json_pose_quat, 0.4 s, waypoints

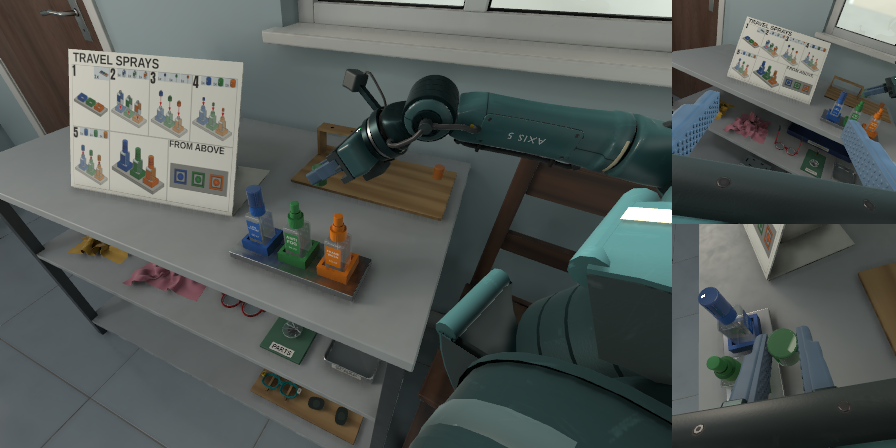R 463 -346 149, 72 28 -64, 37 -93 1, 23. L 342 312 284, 71 -70 -7, -70 -71 3, 110. Base. Head -41 40. Camera 93 -56 431, 58 -50 -64, -66 -75 0
{"right": {"position": [0.463, -0.346, 0.149], "rotation": [0.076, -0.889, -0.170, -0.418], "gripper": 0.023}, "left": {"position": [0.342, 0.312, 0.284], "rotation": [0.270, 0.680, -0.268, 0.626], "gripper": 0.110}, "base": [0.000, 0.000, 0.000], "head": [-0.721, 0.699]}

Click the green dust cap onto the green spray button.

{"right": {"position": [0.433, -0.294, 0.175], "rotation": [0.117, -0.870, -0.253, -0.407], "gripper": 0.001}}
